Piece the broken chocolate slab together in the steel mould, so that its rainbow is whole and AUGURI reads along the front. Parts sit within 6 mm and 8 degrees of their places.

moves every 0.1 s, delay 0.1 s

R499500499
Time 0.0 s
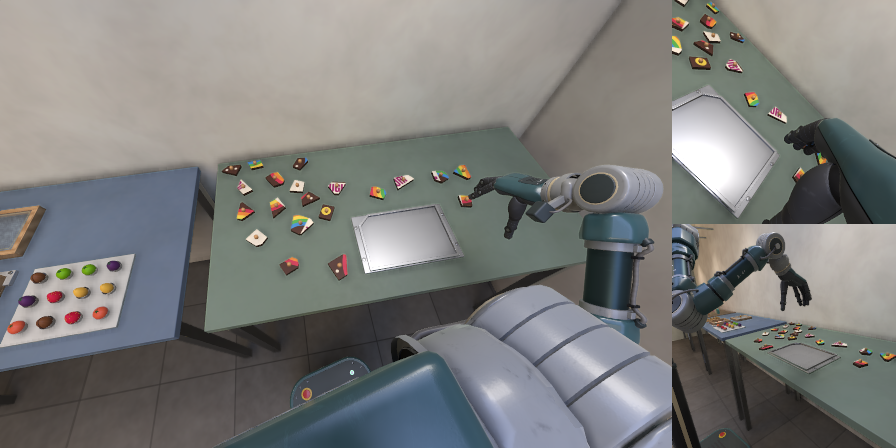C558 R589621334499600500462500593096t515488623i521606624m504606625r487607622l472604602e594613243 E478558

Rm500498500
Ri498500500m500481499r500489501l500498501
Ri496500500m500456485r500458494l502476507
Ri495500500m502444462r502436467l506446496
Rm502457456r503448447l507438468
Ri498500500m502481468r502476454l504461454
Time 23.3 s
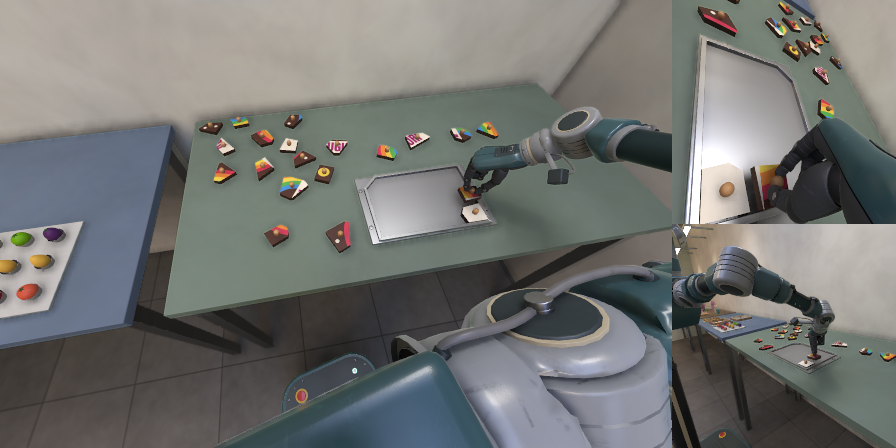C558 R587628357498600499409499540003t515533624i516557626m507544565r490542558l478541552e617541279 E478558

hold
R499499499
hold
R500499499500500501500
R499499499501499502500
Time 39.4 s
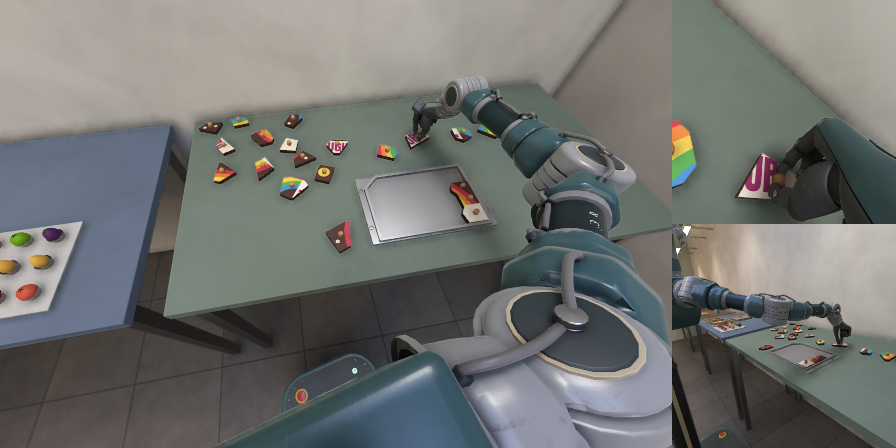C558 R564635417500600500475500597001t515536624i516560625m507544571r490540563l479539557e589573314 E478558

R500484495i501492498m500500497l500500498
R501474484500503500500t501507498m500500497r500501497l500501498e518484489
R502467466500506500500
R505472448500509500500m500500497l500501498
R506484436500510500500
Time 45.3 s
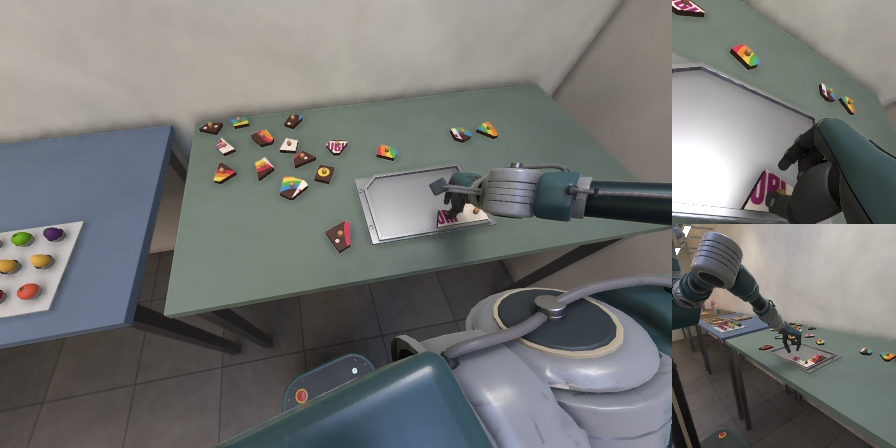C558 R565626342499600502511498599014t515526625i515568626m507543568r490541562l479539556e619535269 E478558

R435498517500480500500m499500502r500500502l500500502
R434500518500480500500m500500502r500500502
R434499518500480500500m500500502l501500502
R434499517500480500500m500500502
R434499517500480500500m500500502l500501501
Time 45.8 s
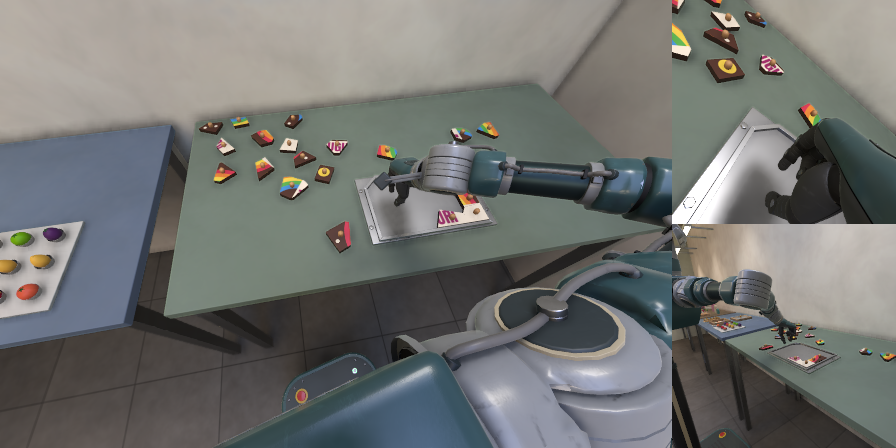C558 R533625351498600501476499597014t515526625i515568626m506543571r490540566l479538559e614553289 E478558

R434499517500480500500m500500502l500501501e466532542
R435499517500480500500
R435499517500480500500m500501502
R435500516500481500500
R435499516501481500500
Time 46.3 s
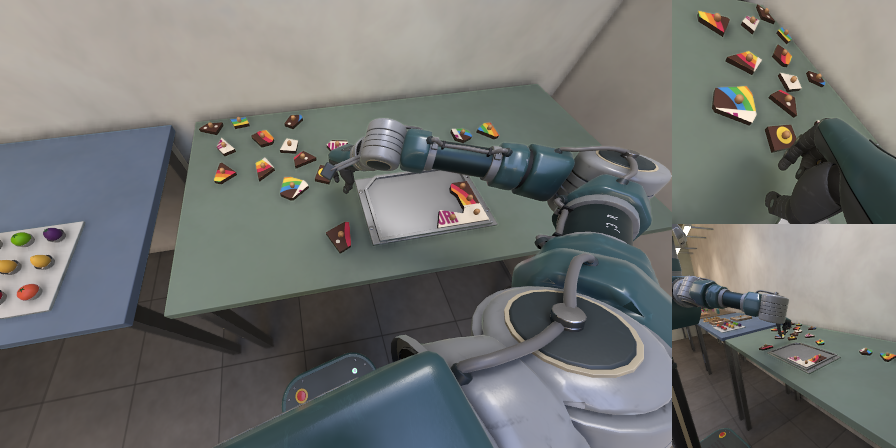C558 R500625359499600499444500583014t515526625i515567626m506543574r490540566l479539560e595570310 E478558

R437500516501481500500
R445504514500483500500e455508525
R455508511500486500500e462505519
R470511507501491500500
R483511504501495500500
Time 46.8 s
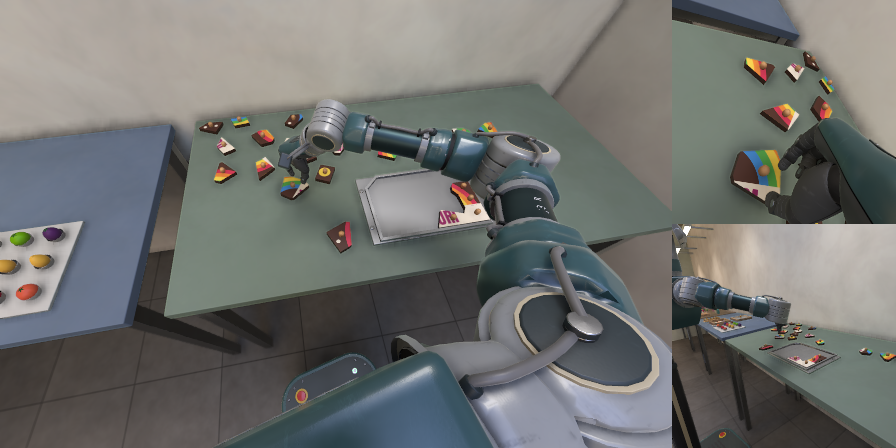C558 R473627366500600499423501563015t515526625i515567626m506544574r490540566l479539560e572576324 E478558

R493508501
hold
hold
hold
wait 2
R499504498
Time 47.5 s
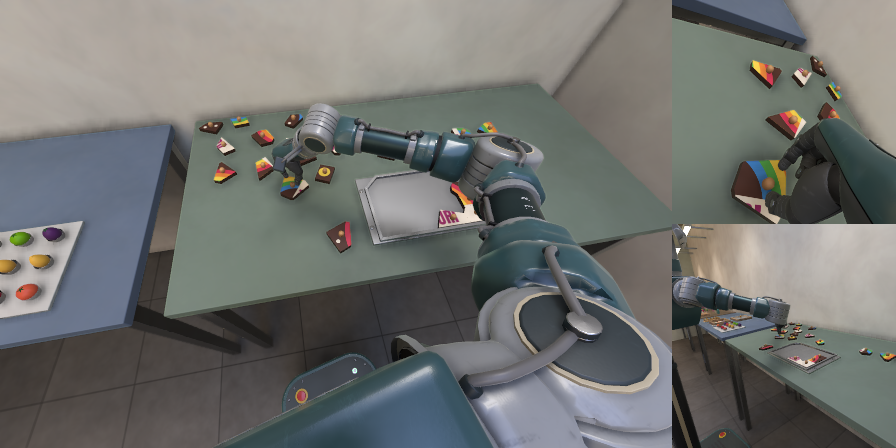C558 R470630367500600499421500561015t515526625i515567626m506544574r490540566l479539560e567578325 E478558

R499508498t500504500i500496500
R499511498t500506500i500493500
R500509499t500506500
R500506498t500506500i500493500
R499503498t500506500i501494500
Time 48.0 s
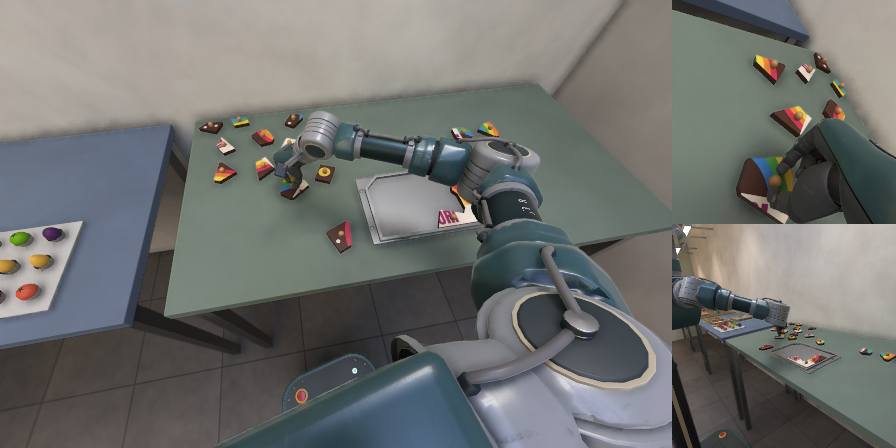C558 R470634367500600499421500561006t515532625i515561626m506544574r490540566l479539560e567580325 E478558

R499501498t500505500
Rt501504498i501494498m500500499
Rt501507497i501492497m500500497r500500497l500500497
Rt501505498i501494498
Rt501507498i501493498m500500497r500500497
Rm500500497r500500497l501501498
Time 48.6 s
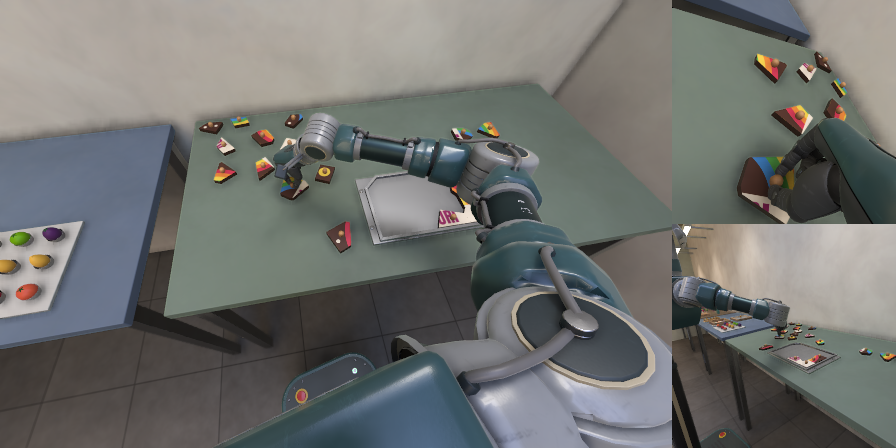C558 R470634367500600499421500561003t515533624i516558626m507544572r490540564l478539557e567580325 E478558

Rt501508498m500500497l501501498
Ri501493497m500500497r500500497l501501498
Rm500500497r500500497l500500498
Rt501507498m500500497r500501497l500500498
R499500498
Ri501493498m500500498l500501498
hold
Rr500501499
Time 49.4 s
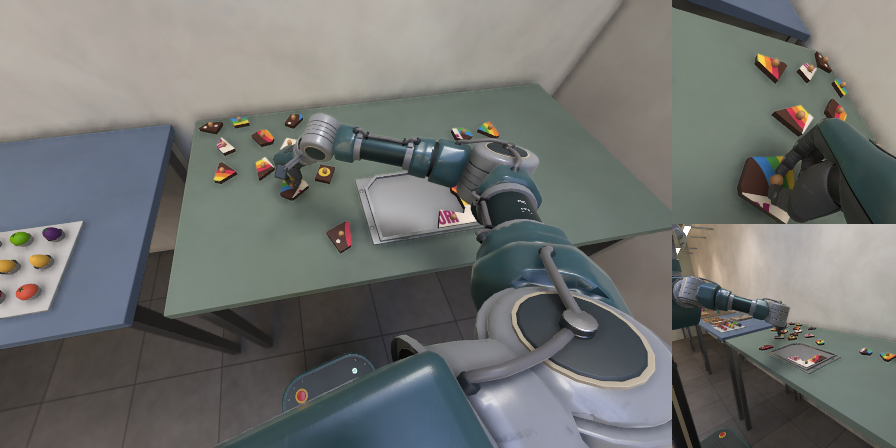C558 R469635367500600499421500561002t515534624i516558625m507544566r490541558l478541552e567580325 E478558

hold
R501494498
R503485498
R515475497500504501500
R532468495500509501500
R550472492500514500500
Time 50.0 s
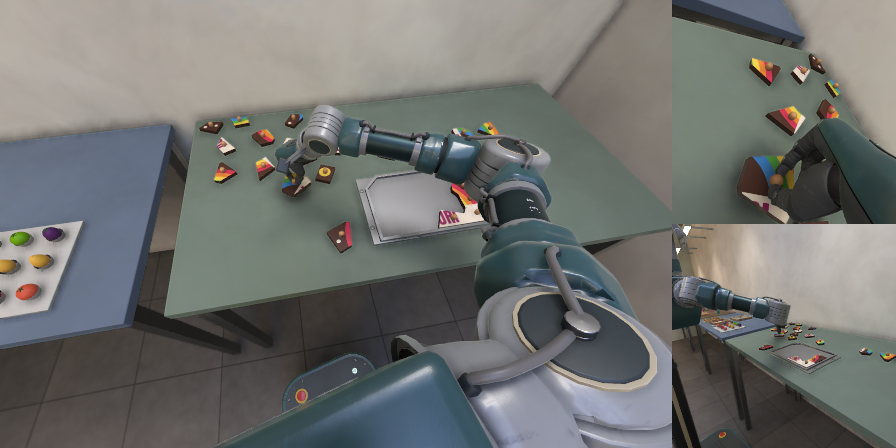C558 R474628366499600499423500564002t515534624i516558626m507544565r490542557l478541552e570578324 E478558

R561484490500517500500
R566496489500519500500e550483470
R568500490500519500500e549480466
R568500490500519500500e546477463
R568500489500519499500e542475461
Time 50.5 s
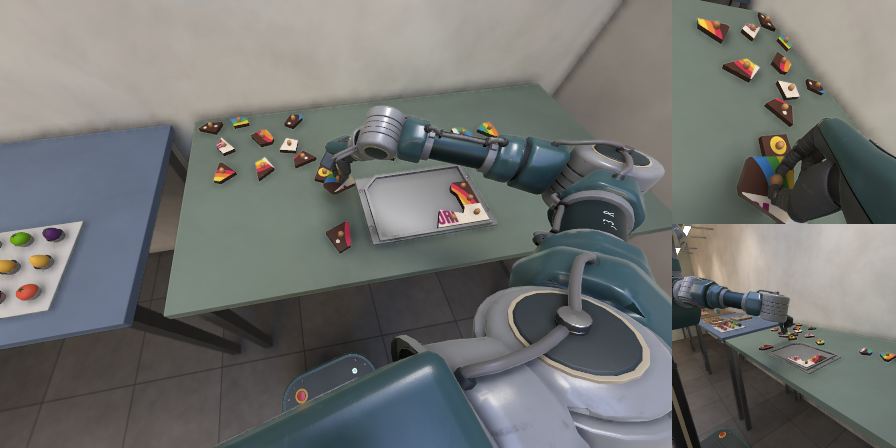C558 R505623362498600500446499584002t515534624i516558626m507544565r490542557l478541552e594569312 E478558

R567499489500519499500
R567500489499519500500
R568500489499520500500
R568500489500520500500
R568499490500519499500
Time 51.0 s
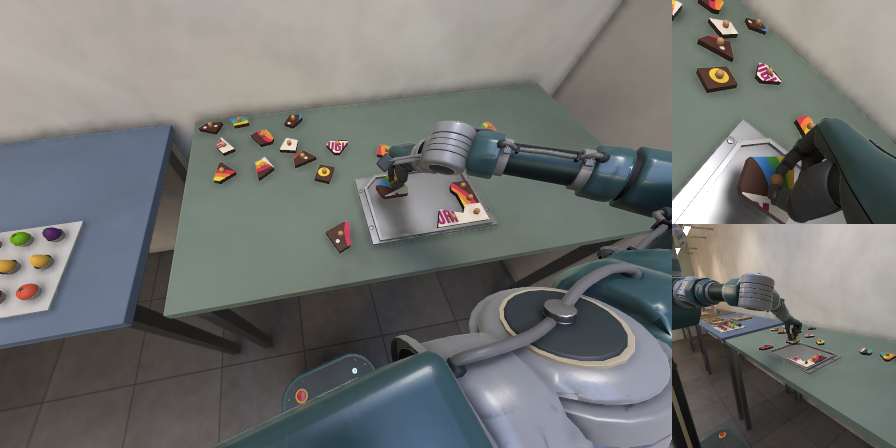C558 R540623358498600500478500598002t515534624i516558626m507544565r490542557l478541552e612555291 E478558

R567500490500519500500
R562502491500517500500
R552507491500515499500
R537512493500511499500
R520516496500506500500
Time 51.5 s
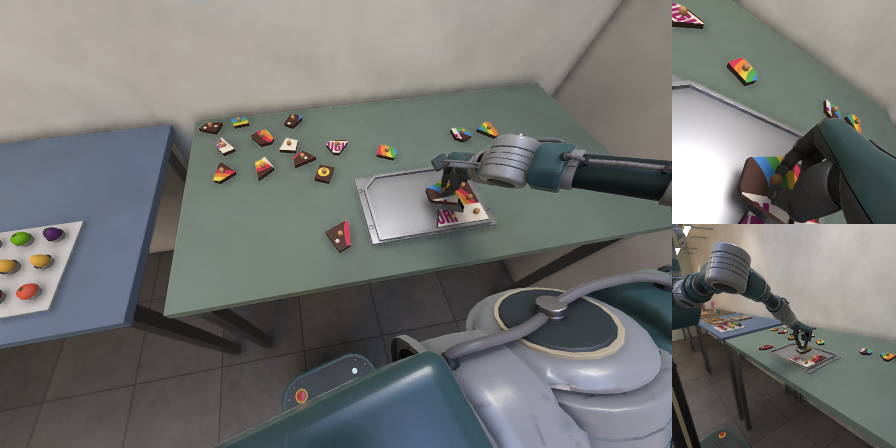C558 R570625354499600500508500600002t515534624i516558626m507544565r490542557l478541552e619539274 E478558

R507514498500502500500
R500507499
hold
hold
R499499499
hold
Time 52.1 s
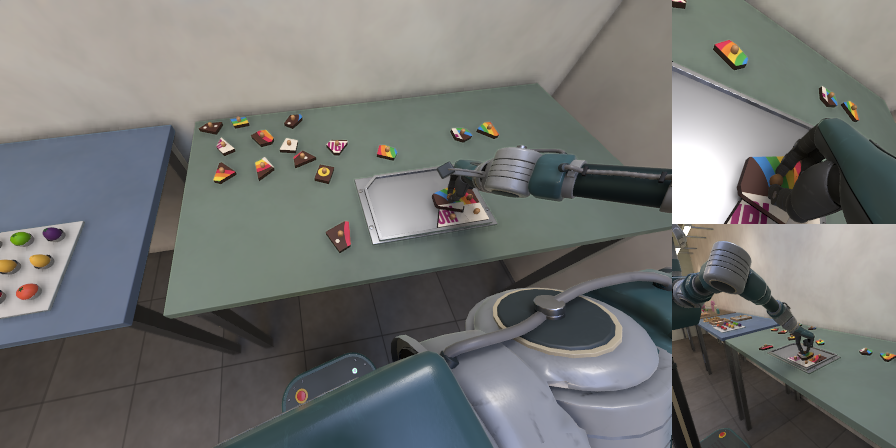C558 R574629354499600501511500599002t515534624i516558626m507544565r490542557l478541552e619539274 E478558

R500499500
R500499501
R500500501501499500500
R499502500
R499504498
R499505498
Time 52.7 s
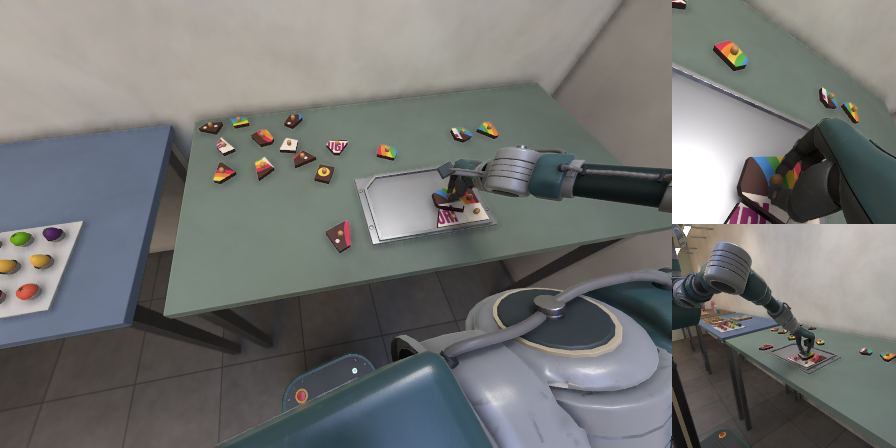C558 R574630355499600501510499599002t515534624i516558626m507544565r490542557l478541552e619539274 E478558

R500505498
R501505498500501500500
R502503497
R503502497
R502500497
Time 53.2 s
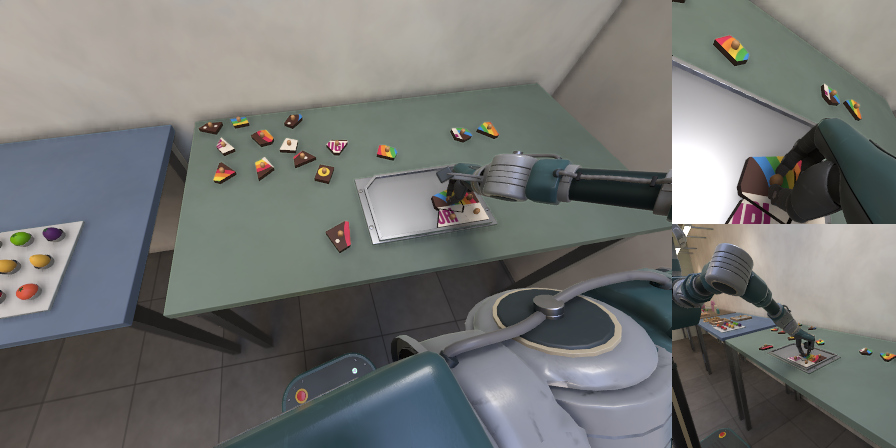C558 R575632354499600501511499599002t515534624i516558626m507544565r490542557l478541552e618540275 E478558

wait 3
Rt501504499i501496499
R500499499t501500500i500499500
R500498499t500499500i500501500
R499497499t500498500i500502500
R499494499t500498500i500502500
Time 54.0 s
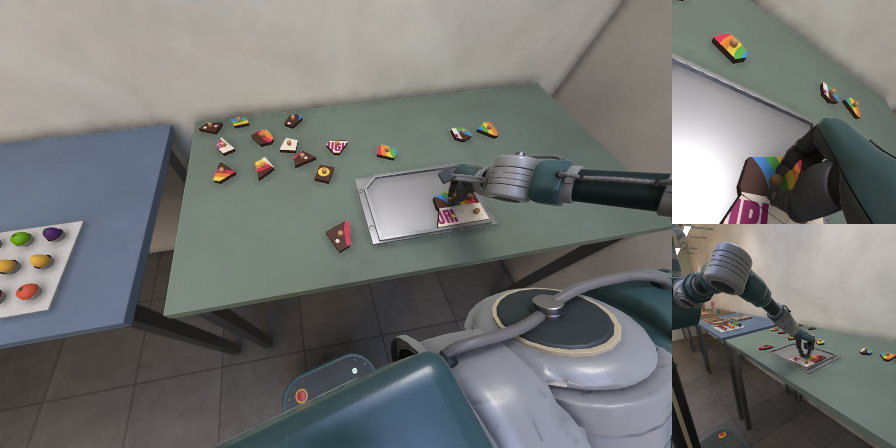C558 R576632354499600501511499599005t515532624i516560626m507544565r490542557l478541552e619539274 E478558

R498490499t500497500i500503500
R495485502t500494500i499507500m500500502r500499502l500499502
R489484507t500496500r500499504l500499503
R475487518500501499500m500499507
R461492529t500499500l501498503
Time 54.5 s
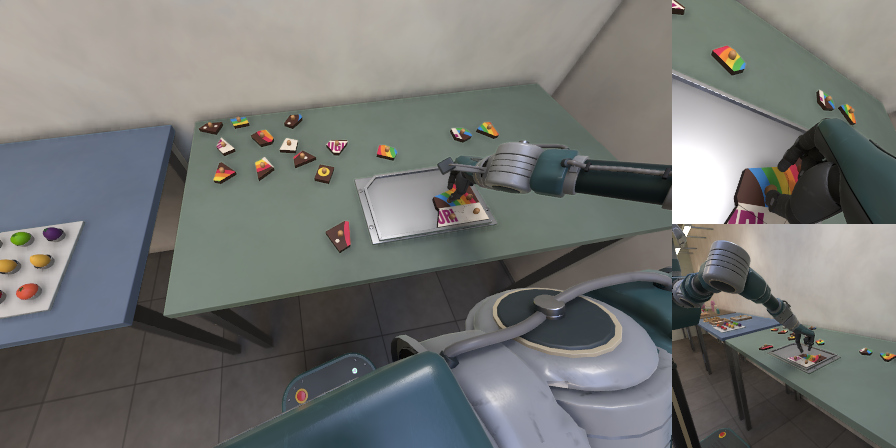C558 R573626356499600501511499599013t515527624i515567626m507544567r490541560l478540554e619538274 E478558

R450496537m499500505r500500502l501498503
R446498539r500500502l501499503
R445499539500500500500m500500502r500500502e472540550
R445498540m500500502r500500502l500500502e466536549
R446498540500501500500r500500502
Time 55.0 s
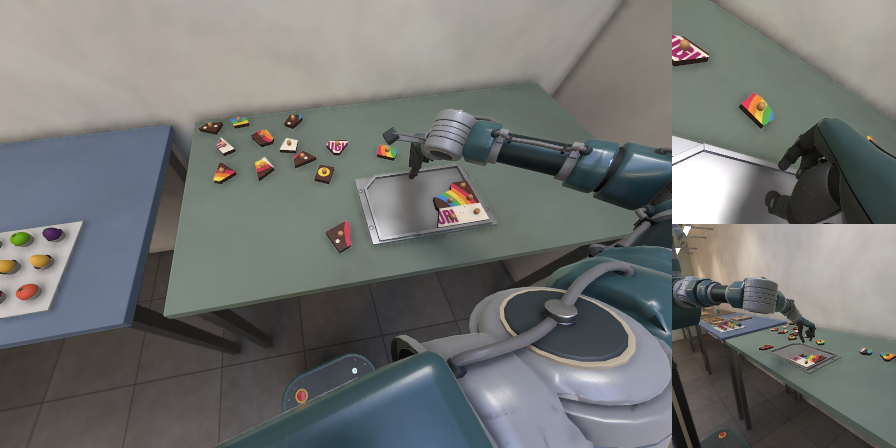C558 R547625374499600500512500599014t515526624i515568626m506543573r490541563l479539558e610558294 E478558

R446499539r500500502
R446499539l500501501
R446498539
R447499538e445513536
R448500537e443508532
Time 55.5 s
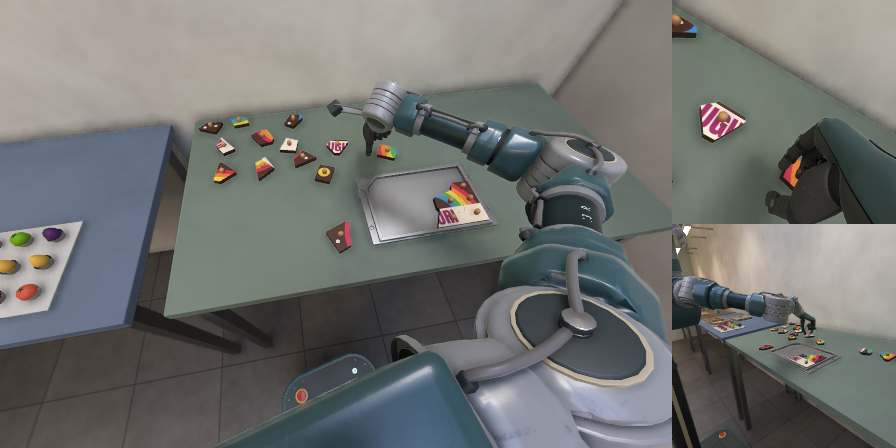C558 R520625394499600499513501599014t515526624i515568626m506543574r490541565l479539560e587572316 E478558

R455504533500501500500
R463508526
R476512517
R487512509
R495508503
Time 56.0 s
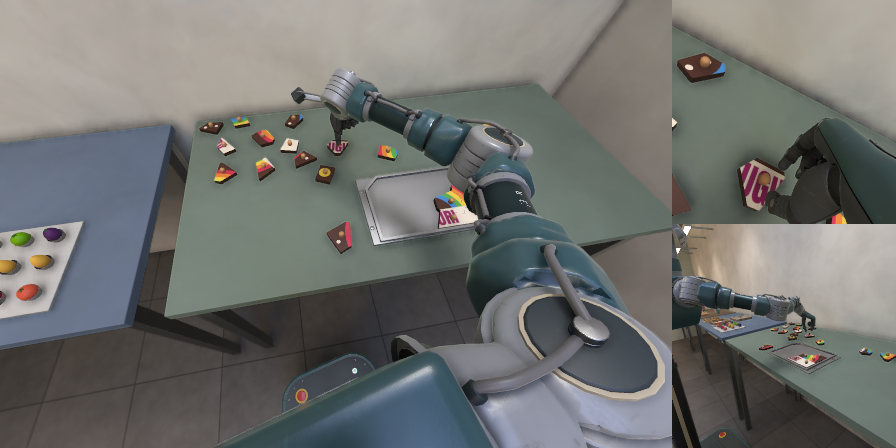C558 R502629408499600499513502599014t515526624i515568626m506543574r490541566l479539560e563576328 E478558

hold
hold
hold
R499504500501500500500
R499508500t500503500i500495500
R499510499t500505500i501493500
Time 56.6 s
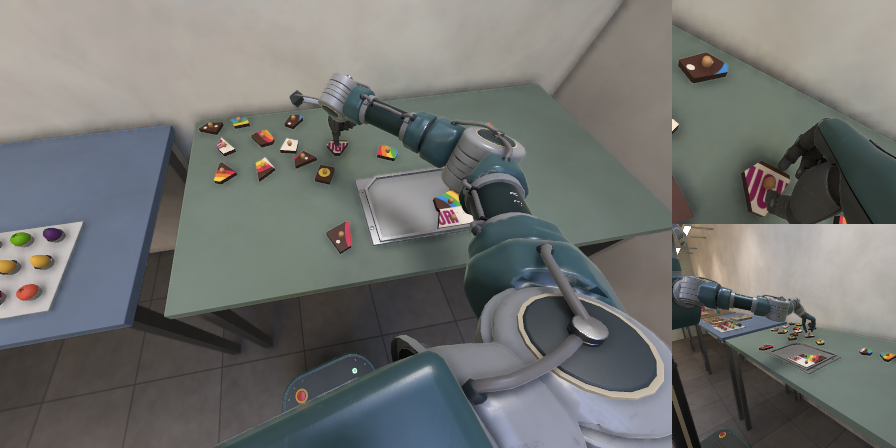C558 R501631409499600500513501599014t515526624i515568626m506543574r490541566l479539560e560577328 E478558

R500509499t500505500i501493500
R500506499t500505500i501493500
R500503499t500504500i500494500
Rt500504500
Rt500502499i500496498
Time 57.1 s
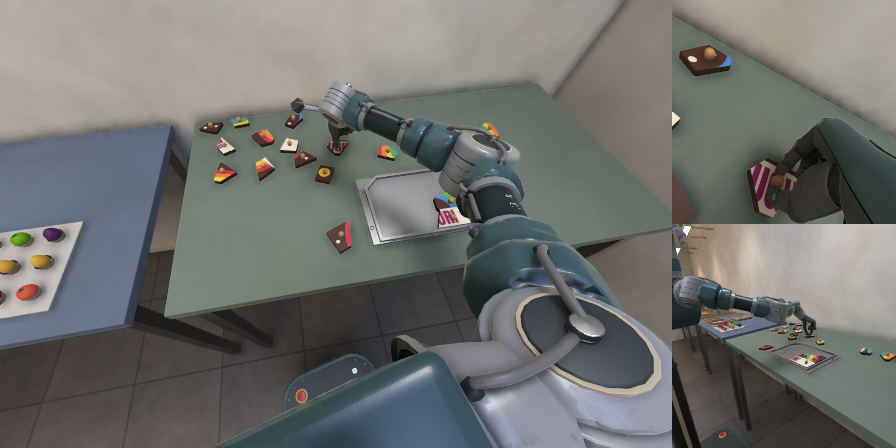C558 R501635409499600500513500599004t515532625i516559626m506543574r490541566l479539560e560579327 E478558

Rt500506498i501492497m500500498r500500498l500500498
Rt500507498i501491497m500500497r500500497l501500497
Rt500508498
Ri501492498m500500497r500500497l501501497
Rm500500497r500500497
R500494498m500500497l500500498
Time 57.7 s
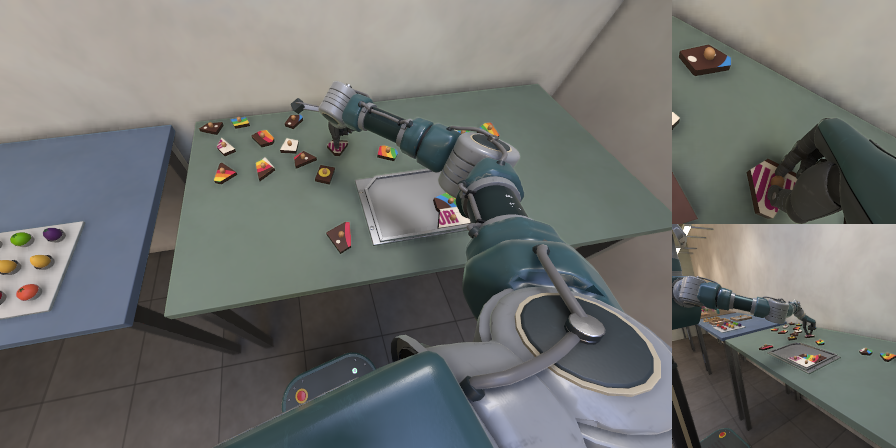C558 R501635409499600500513500599003t515533624i516557626m506544571r490541562l479540556e560579328 E478558

R501485496m500500497r500500497l500500498
R508475488501499500500
R519468475501497500500t501508498m500500497r499501498l500501498e536486492
R531472462500496500500e550486484
R539484453500496500500e557488475
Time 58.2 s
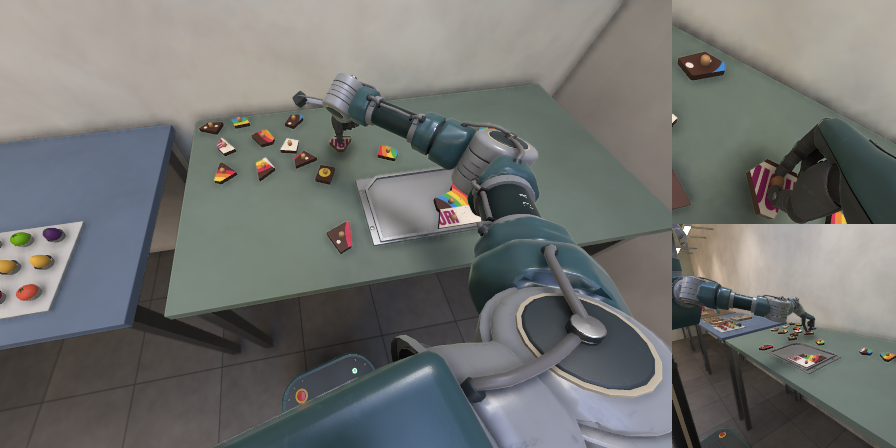C558 R504627405499600501512499599003t515533624i516557626m506544567r490541559l479540553e568575326 E478558

R543496447499495500500m500501498r500501499e558489468
R544500446499495500500e557485463
R543500446499494500500
R543500445500494500500
R544500445499495500500
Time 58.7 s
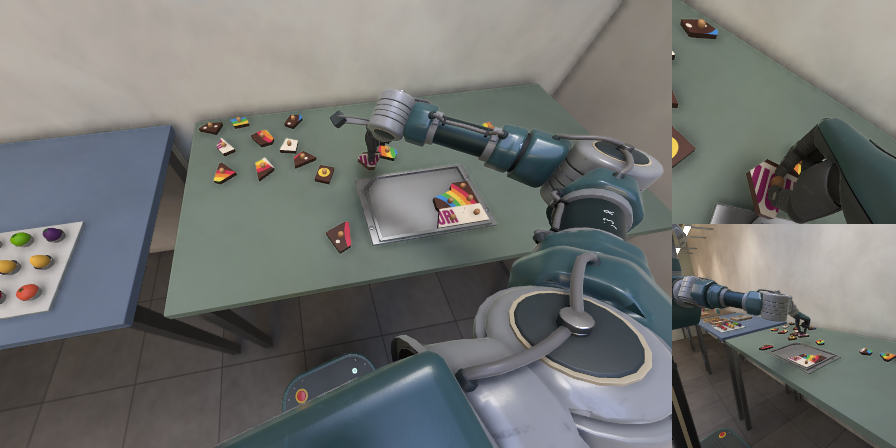C558 R525623381499600501504499600003t515533624i516557626m506545564r490542557l478541553e596568310 E478558

R544500446499495500500
R544500446499495500500
R543500446499495500500
R539503451499495501500
R532508459500496501500e512464457
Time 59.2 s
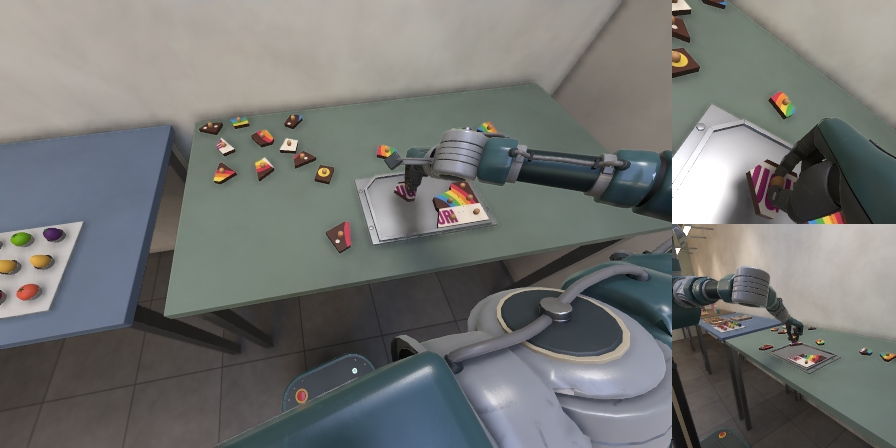C558 R548623354499600501495499600003t515533624i516557626m506545564r490542557l478541553e616549285 E478558

R523513471500497500500
R512516484
R505514494499499500500
R500508499
hold
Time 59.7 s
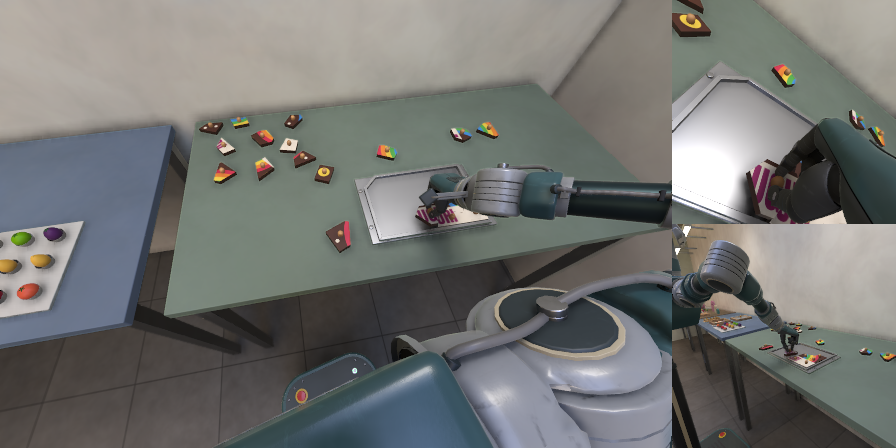C558 R558628342498600501490499600003t515533624i516557626m506545564r490542557l478541553e619539273 E478558

hold
hold
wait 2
R499499499502502500500
R499499500503503500500
R499501500
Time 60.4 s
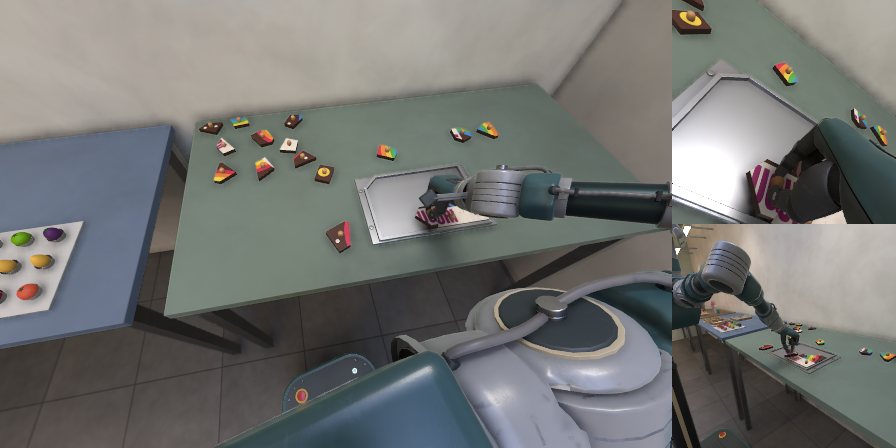C558 R558629342498600501491499600003t515533624i516557626m506545564r490542557l478541553e619539273 E478558

R500503500
R500505499500501500500
R500505499
R500505498
R501504498
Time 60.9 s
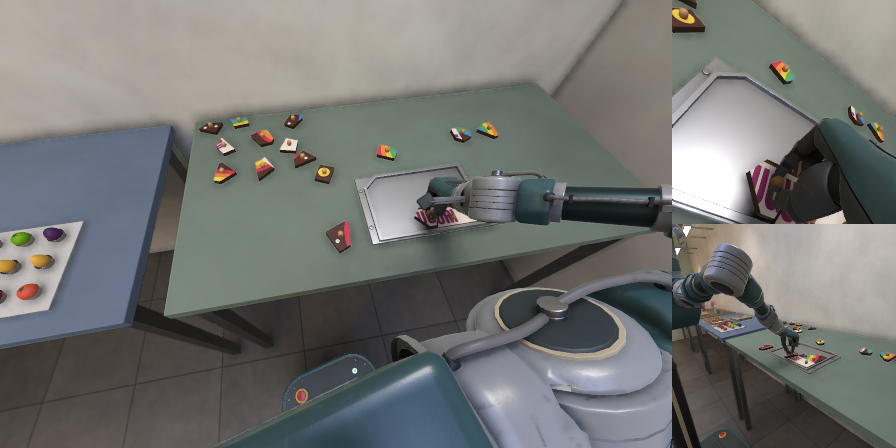C558 R559631342498600503494497600003t515533624i516557626m506545564r490542557l478541553e619540274 E478558

R502503497
R502501497
R501500498
hold
hold
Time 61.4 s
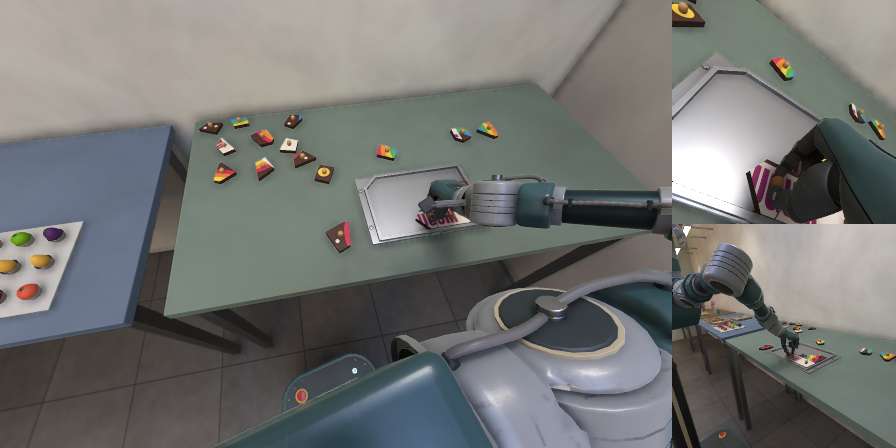C558 R560633342498600503494497600003t515533624i516557626m506545564r490542557l478541553e619540274 E478558

Rt501504499i501496499
Rt501500500i500499500
R499498499t500499500i500501500
R500497499t500498500i500502500
R500494499t500498500
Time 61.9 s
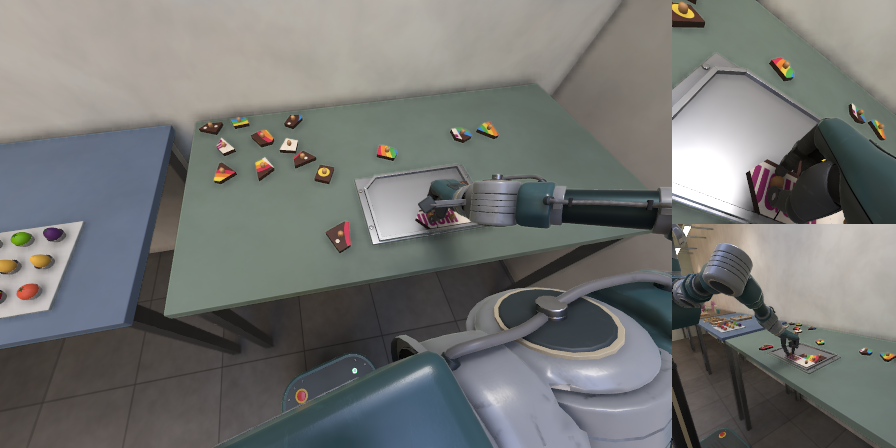C558 R560632342498600503494497600005t515531625i516558626m506545564r490542557l478541553e619540274 E478558

R499490499t500497500i500503500
R495486501500501500500t500493500i499509499m500500502r500499502l500499502
R489484505500502500500t500495500m500497504r500499504l501498503
R475487515500505500500t500498500m500498505l500499505
R462491524500507499500i499502500m500500503
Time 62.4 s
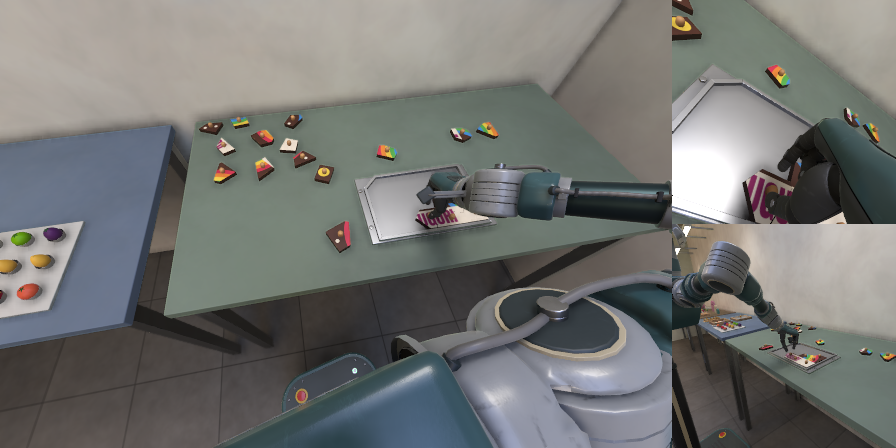C558 R557627343498600503496497600015t515525625i515567625m506543567r490541560l479539555e619539273 E478558

R451495531499509499500m500500502r500500502l500500503
R447498534499511500500i500499500m500500502r500500502
R445499534500511500500m500500502r500500502
R445499534500511500500m500500502r500500502l501500501
R445499533500511499500m500500502r500500502e449536552
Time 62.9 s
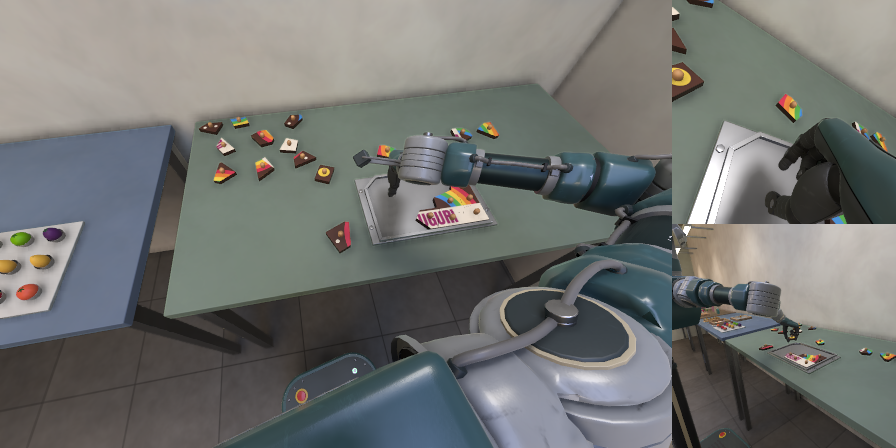C558 R535625357498600502511499599015t515526625i515568625m506543570r490541563l478539558e608561298 E478558

R445499533500511499500m500500502e444528548
R445499533500511500500m500500502r500500502e440522543
R445499533500511500500r500499501e439519536
R446499533500510500500m500501502e435514532
R446499533500510500500e434509527
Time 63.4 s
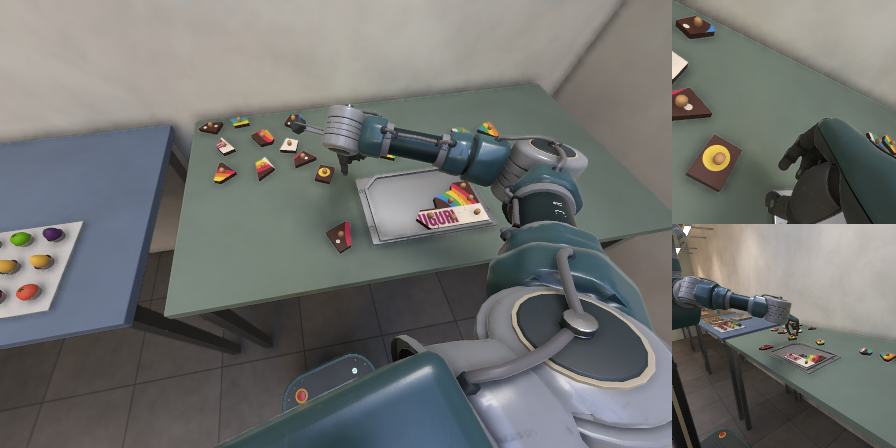C558 R505625376499600500532500595014t515526625i515568625m507543573r490540566l479539559e579575321 E478558

R447500532500510500500
R448500531500510500500
R455504527500509500500
R464507522501507500500
R477511514501505501500
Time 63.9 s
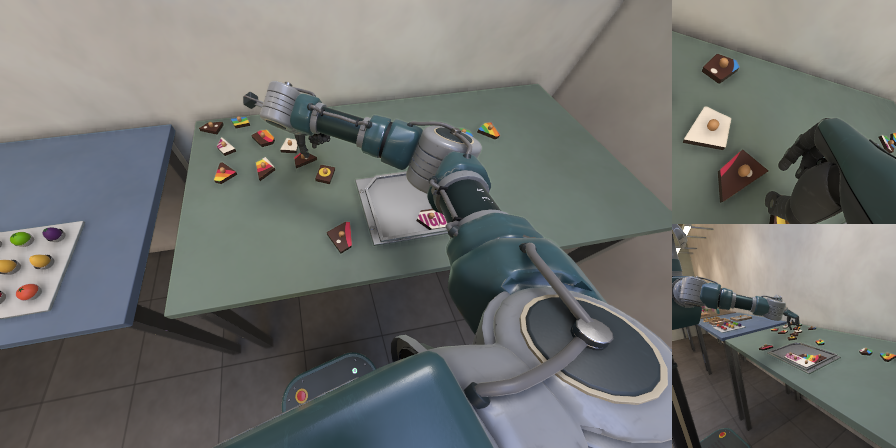C558 R480626391500600499547501588015t515526625i515567625m507544574r490540566l479539559e546578330 E478558

R488511508501503501500
R496508503
hold
hold
hold
R499504499
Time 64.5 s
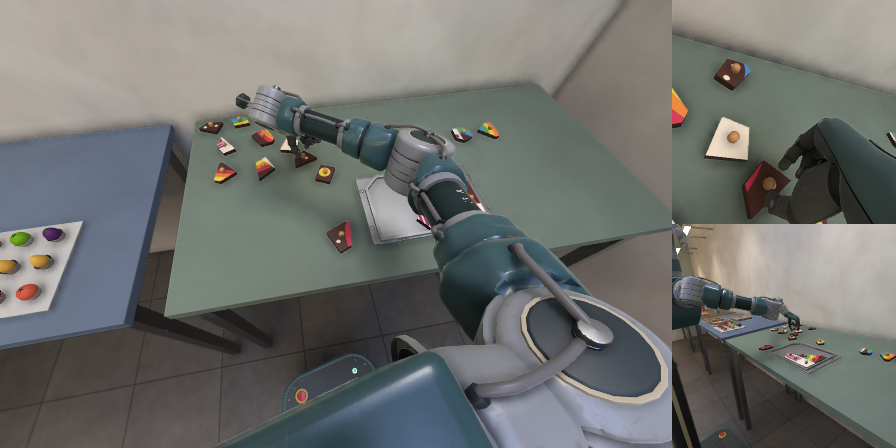C558 R475630395499600499550501586015t515526625i515567625m507544574r490540566l479539559e536579330 E478558

R499509500501500499500t500504500i500497500
R499511499t500506500i500495500
R500509499t500506500i500495500
R500506499t500505500i500495500
R500504499t500505500i501495500
